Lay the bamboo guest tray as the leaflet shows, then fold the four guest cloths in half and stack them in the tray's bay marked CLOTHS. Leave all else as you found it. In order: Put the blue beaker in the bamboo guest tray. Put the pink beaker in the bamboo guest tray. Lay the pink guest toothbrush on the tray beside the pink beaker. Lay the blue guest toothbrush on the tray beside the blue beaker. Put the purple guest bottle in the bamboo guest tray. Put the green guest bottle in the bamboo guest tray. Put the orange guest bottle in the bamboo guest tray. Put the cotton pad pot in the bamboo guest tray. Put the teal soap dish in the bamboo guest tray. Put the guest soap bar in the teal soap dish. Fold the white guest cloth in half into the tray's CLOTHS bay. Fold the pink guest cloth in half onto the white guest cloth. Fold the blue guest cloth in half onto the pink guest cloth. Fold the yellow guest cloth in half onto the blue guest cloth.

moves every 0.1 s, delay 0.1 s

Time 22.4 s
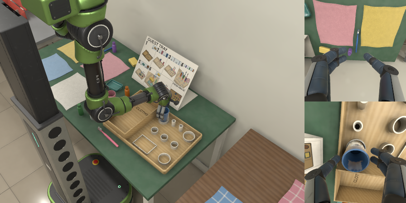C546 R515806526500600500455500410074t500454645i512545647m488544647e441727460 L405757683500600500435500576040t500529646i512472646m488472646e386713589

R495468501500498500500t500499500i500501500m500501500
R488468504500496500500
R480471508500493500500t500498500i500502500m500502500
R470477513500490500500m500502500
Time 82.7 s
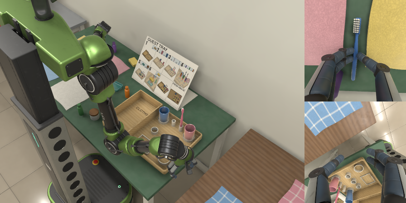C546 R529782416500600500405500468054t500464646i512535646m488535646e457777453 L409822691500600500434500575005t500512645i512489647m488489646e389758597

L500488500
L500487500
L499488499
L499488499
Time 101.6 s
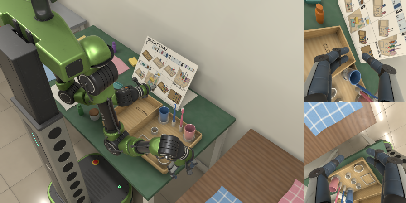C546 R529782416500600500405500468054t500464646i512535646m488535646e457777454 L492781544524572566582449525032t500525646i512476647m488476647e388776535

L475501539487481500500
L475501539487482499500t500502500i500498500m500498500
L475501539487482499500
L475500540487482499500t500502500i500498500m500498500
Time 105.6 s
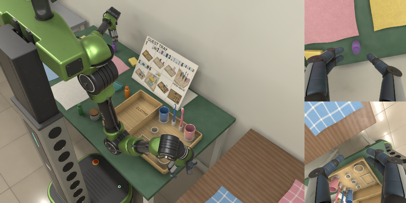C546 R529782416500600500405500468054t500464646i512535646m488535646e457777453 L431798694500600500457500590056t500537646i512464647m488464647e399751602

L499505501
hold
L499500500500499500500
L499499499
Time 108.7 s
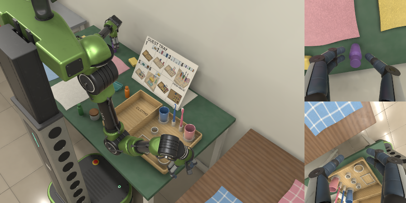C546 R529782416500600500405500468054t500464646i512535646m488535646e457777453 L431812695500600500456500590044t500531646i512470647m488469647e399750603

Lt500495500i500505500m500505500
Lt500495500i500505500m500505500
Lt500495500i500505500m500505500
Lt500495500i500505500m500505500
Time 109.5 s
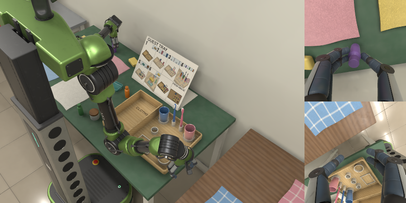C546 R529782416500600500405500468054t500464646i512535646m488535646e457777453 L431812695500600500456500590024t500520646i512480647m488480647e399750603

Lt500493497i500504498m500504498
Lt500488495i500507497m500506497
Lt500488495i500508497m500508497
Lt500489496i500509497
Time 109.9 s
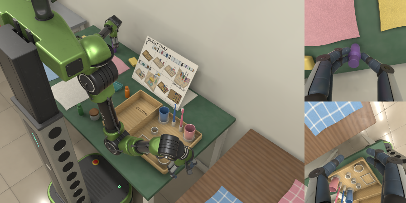C546 R529782416500600500405500468054t500464646i512535646m488535646e457777453 L431812695500600500456500590022t500519645i512480646m488480646e399750603

Lt500490497
Lm500509497
hold
hold
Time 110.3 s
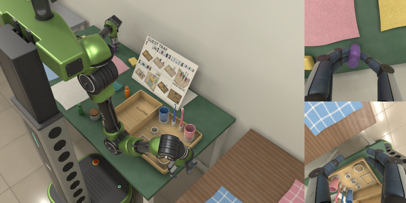C546 R529782416500600500405500468054t500464646i512535646m488535646e457777453 L431812695500600500456500590021t500519645i512480646m488481646e399750603

L499497499
L499493499
L498486497
L497479496
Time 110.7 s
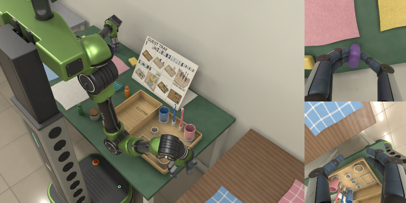C546 R529782416500600500405500468054t500464646i512535646m488535646e457777453 L431811695500600500456500590021t500519645i512480646m488481646e399751602

L497472493500501500500
L498468489500502500500
L500469480500504500500
L503471471500505500500
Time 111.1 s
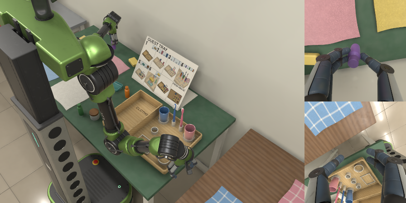C546 R529782416500600500405500468054t500464646i512535646m488535646e457777453 L431801692500600500458500591021t500519645i512480646m488481646e398754599

L506477460500508500500
L509481450499511500500
L511486443499513500500
L513488438499514500500
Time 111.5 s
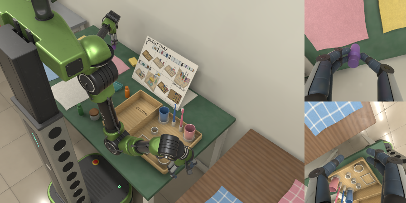C546 R529782416500600500405500468054t500464646i512535646m488535646e457777453 L433795677500600500468500595021t500519645i512480646m488481646e396762589

L513490436499514500500
L513491435499515500500
L514491435499515500500
L514491434500515500500
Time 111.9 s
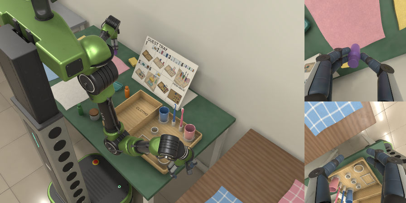C546 R529782416500600500405500468054t500464646i512535646m488535646e457777454 L437792659500600500482500598021t500519645i512480646m488481646e394768579

L514491434500515500500
L513491435499515500500
L513491435499515500500
L514491435499515500500
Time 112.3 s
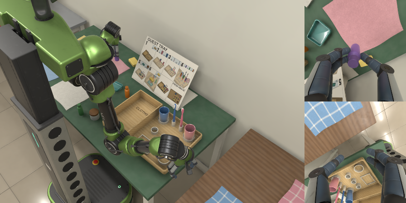C546 R529782416500600500405500468054t500464646i512535646m488535646e457777454 L442789635500600501501499600021t500519645i512480646m488481646e388774563

L515492435499515500500
L516492436499515500500
L518494437499515500500
L521495437499515500500
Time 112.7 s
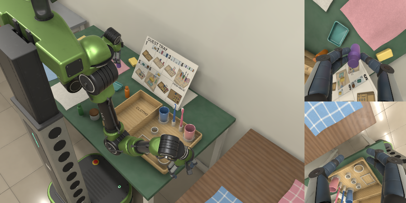C546 R529782416500600500405500468054t500464646i512535646m488535646e457777454 L447786614500600501517499598021t500519645i512480646m488481646e384776554

L524497438499516500500
L527499439499516500500
L528499440499516500500
L529500440499516500500
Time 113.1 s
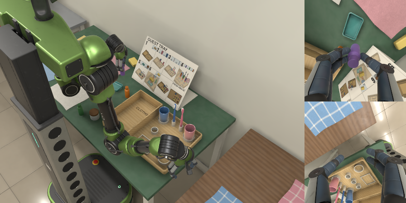C546 R529782416500600500405500468054t500464646i512535646m488535646e457777454 L456785594499600501534499594021t500519645i512480646m488481646e383777549

L529500440499516499500
L529500440499516499500
L529500440499516499500
L529500440499516500500
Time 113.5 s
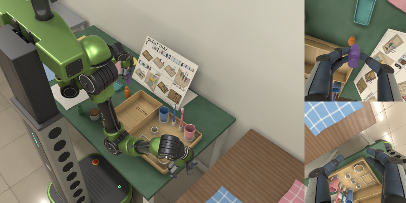C546 R529782416500600500405500468054t500464646i512535646m488535646e457777454 L465786575500600501551500586021t500519645i512480646m488481646e385777546

L529499440499516500500
L530499440499516500500
L529499440499516499500
L529499440499516499500
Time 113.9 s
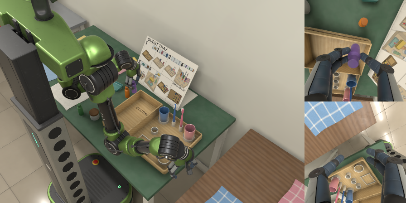C546 R529782416500600500405500468054t500464646i512535646m488535646e457777454 L475786555499600501565500576021t500519645i512480646m488481646e391775543

L528499440499516499500
L529499440499516499500
L529500440499516500500
L529500441500515500500
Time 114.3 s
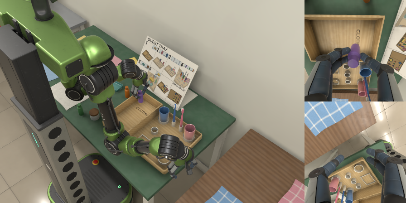C546 R529782416500600500405500468054t500464646i512535646m488535646e457777454 L485786535500600500578500563021t500519645i512480646m488481646e398773538

L531500442500515500500
L532501443499514499500
L535503445499513499500
L537505447499512499500
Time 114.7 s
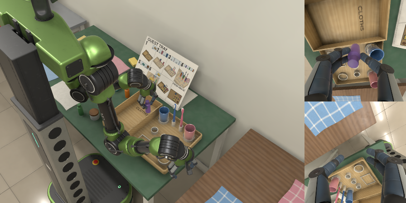C546 R529782416500600500405500468054t500464646i512535646m488535646e457777454 L496786517499600501587500549021t500519645i512480646m488481646e407769531

L540506449499512499500
L543507450499511499500
L544508451499511499500
L544509452500510499500
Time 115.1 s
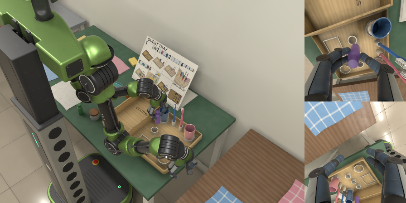C546 R529782416500600500405500468054t500464646i512535646m488535646e457777454 L509789500499600500593501538021t500519645i512480646m488481646e418762524

L543510454500510499500
L540510457499509499500
L534512463499508499500
L528514470499506499500
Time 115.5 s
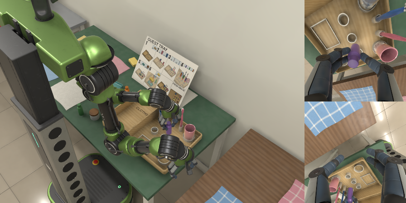C546 R529782416500600500405500468054t500464646i512535646m488535646e457777454 L523793485499600500596501528021t500519645i512480646m488481646e429751516

L519518480
L511520488499502499500
L504520495
L501517499500501499500
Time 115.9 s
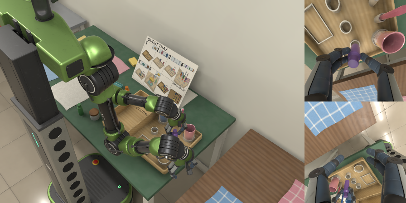C546 R529782416500600500405500468054t500464646i512535646m488535646e457777454 L528798480499600500597501524021t500519645i512480646m488481646e433746513

L499513500
L499509500
L499505500
hold
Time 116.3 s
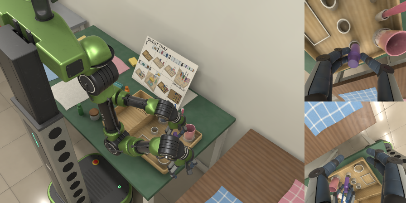C546 R529782416500600500405500468054t500464646i512535646m488535646e457777454 L528803480500600500597500524021t500519645i512480646m488481646e433746513

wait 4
L498499501
hold
hold
hold
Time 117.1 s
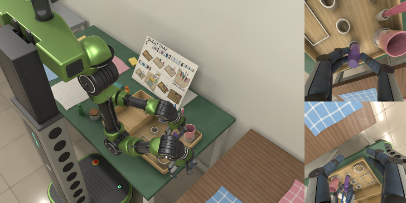C546 R529782416500600500405500468054t500464646i512535646m488535646e457777454 L528803480500600500597500524021t500519645i512480646m488481646e433746513

hold
L498500501499500502500
L498501501498500504500t500491498i500510497
L498503501
L499505500
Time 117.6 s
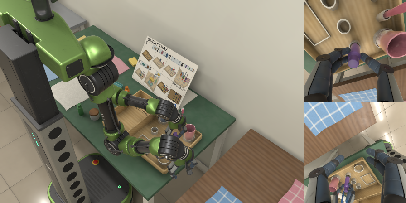C546 R529782416500600500405500468054t500464646i512535646m488535646e457777454 L528804480497600499597503524022t500519646i512481646m488481646e434745513

L499505500499500501500
L499506500
L498506500
L498506500
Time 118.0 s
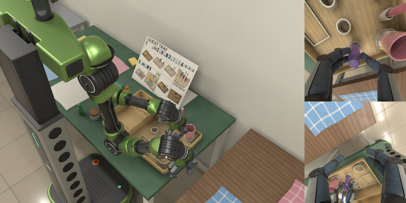C546 R529782416500600500405500468054t500464646i512535646m488535646e457777454 L528806480496600498597505524022t500520646i512481646m488481646e435744513

L498506500
L499507500
L499507500
L499507500
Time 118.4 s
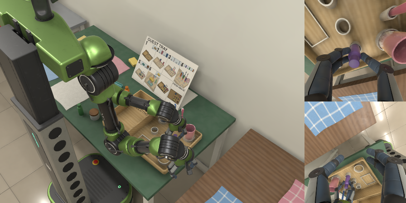C546 R529782416500600500405500468054t500464646i512535646m488535646e457777454 L528809480496600498597505524022t500520646i512481646m488481646e435744513

L498506500
L498506500
L498505500
L498504500
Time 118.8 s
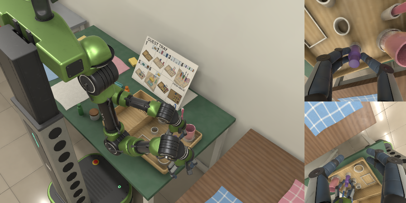C546 R529782416500600500405500468054t500464646i512535646m488535646e457777454 L528811480496600498597505524021t500520646i512481646m488481646e435743513

L498499500
hold
Lt500490496i500509497m500507498
hold
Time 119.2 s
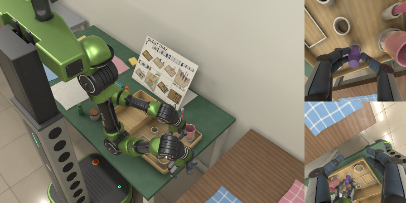C546 R529782416500600500405500468054t500464646i512535646m488535646e457777454 L528811480496600498597505524021t500519646i512481646m488481646e435743513

L498499501
hold
Lt500493498i500506498m500505499
Lt500498500i500502500m500502500
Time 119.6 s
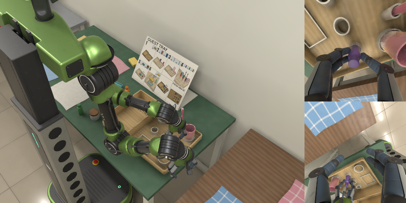C546 R529782416500600500405500468054t500464646i512535646m488535646e457777454 L528811480496600498597505524022t500519645i512481646m488481646e435743513

Lt500501500i500499500m500499500
Lt500502500i500498500m500498500
Lt500503500i500497500m500497500
Lt500505500i500496500m500495500
Lt500508500i500492500m500492500
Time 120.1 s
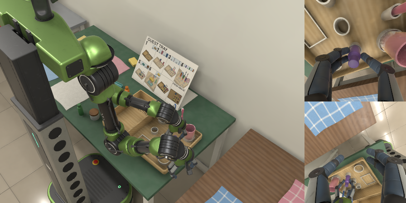C546 R529782416500600500405500468054t500464646i512535646m488535646e457777454 L528811480496600498597505524026t500522646i512479647m488479647e435743513

Lm500494500
Li500496500
hold
hold
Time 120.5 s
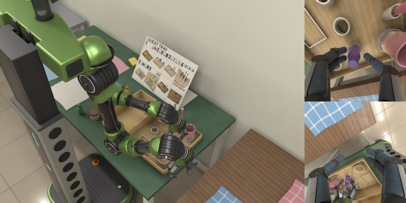C546 R529782416500600500405500468054t500464646i512535646m488535646e457777454 L528811480496600498597505524041t500530646i512472647m488471647e435743513

hold
R499498500 L498498500
R499494500e501494499 L498494500e501493499
R499485500e501486500 L498485500e501485499
R498476500e501478499 L499476500e501477499
R498468500e503474498 L499468500e501473500
R498468500e503472498 L499468500e501472500
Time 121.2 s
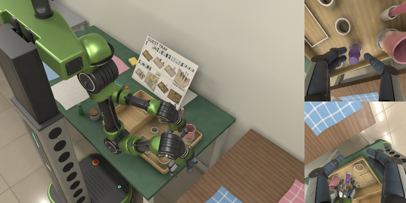C546 R529777416500600500405500468054t500464646i512535646m488535646e457771453 L528806480496600498597505524041t500530646i512472647m488471647e435738513

R499469500e503472498 L499468500e501472500
R499471500e501473499 L498471500e501472499
R499474500e500473500 L498474500e501471499
R498479500e497474502 L498480500e502471499
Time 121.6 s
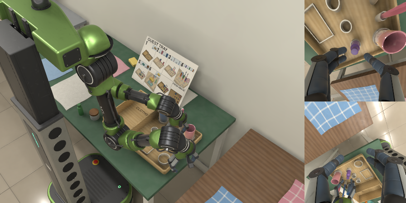C546 R529767416500600500405500468054t500464646i512535646m488535646e458762453 L528796480496600498597505524041t500530646i512472647m488471647e435730513

hold
hold
hold
hold
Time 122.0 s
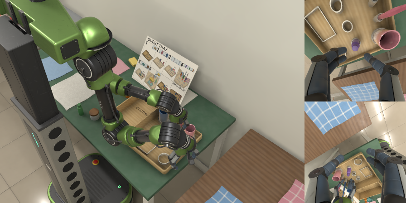C546 R529763416500600500405500468054t500464646i512535646m488535646e457758454 L528792480496600498597505524041t500530646i512472647m488471647e435725513

L497498504500499500500
L493497510501497499500
L487497518501495499500
L481495526501492499500
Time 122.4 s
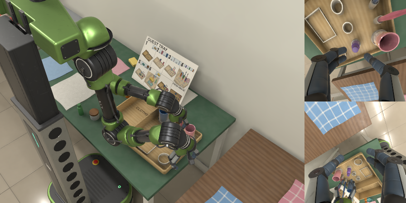C546 R529763416500600500405500468054t500464646i512535646m488535646e457758454 L527792482496600498596504526041t500530646i512472647m488471647e433728514

L473494535502489499500
L466492542502487499500
L460490545502486499500
R499499500 L456488545502486499500
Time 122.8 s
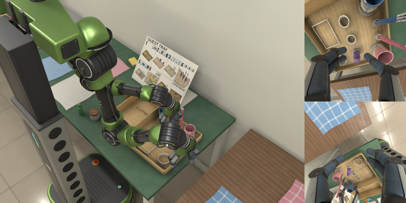C546 R529763416500600500405500468054t500464646i512535646m488535646e457758454 L517789495498600500592502539041t500530646i512472647m488471647e422740521

L452486544502486499500
L450485542501486499500
L449484541501486499500
L451484540500486500500t500501500i500498500m500499500
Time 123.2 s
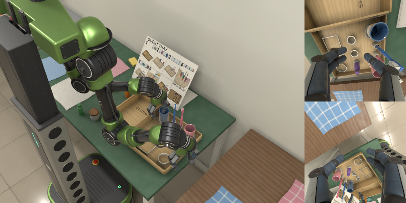C546 R529763416500600500405500468054t500464646i512535646m488535646e457758454 L502785509500600500585500553041t500530646i512472647m488471647e408749529

L455486542500485500500
L462488546500483501500t500503500i500497500m500497500
L469492551500481501500
L476495556500480501500t500504500i500497500m500496500
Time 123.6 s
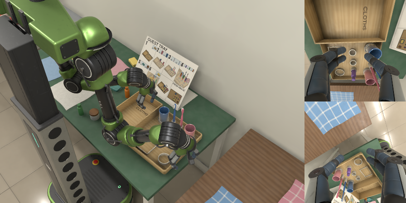C546 R529763416500600500405500468054t500464646i512535646m488535646e457758454 L490781524500600500574500567046t500532646i512469647m488469647e398754535

R499500503500499500500 L481497560500478501500
R499501507500498500500 L482499562500477501500t500504500i500496500m500496500
R500504516500495500500 L482500562500477501500
R500506525500491500500 L479500562501477501500t500503500i500496500m500496500
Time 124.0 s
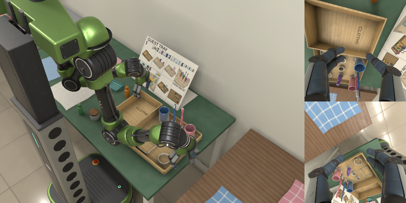C546 R529764418500600500406500466054t500464646i512535646m488535646e457758454 L484781543500600499555501583053t500536646i512466647m488465647e395756540

R500510537500487500500 L477500561501477501500t500503500i500497500
R500512547500483500500 L475500559501476500500t500504500i500496500m500496500
R497515555500480500500 L472500557501476500500
R495515559500478500500 L470499555501476500500t500504500i500496500m500496500
